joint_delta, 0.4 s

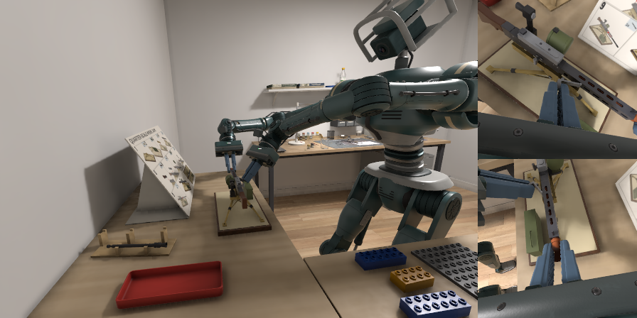R joints 68 34 -62 55 -72 73 -70, 621 -182 101, 12 69 -71, 98 -18 -1, 11. L joints 93 -8 -114 66 -125 73 103, 605 -58 102, 69 19 -70, 26 -97 0, 3. Torso joints 414. Base. Camera 850 601 345, -31 -92 -24, -94 32 -4

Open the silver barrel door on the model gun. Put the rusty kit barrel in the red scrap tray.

R493530509501512519475490 L491474504463511530516497
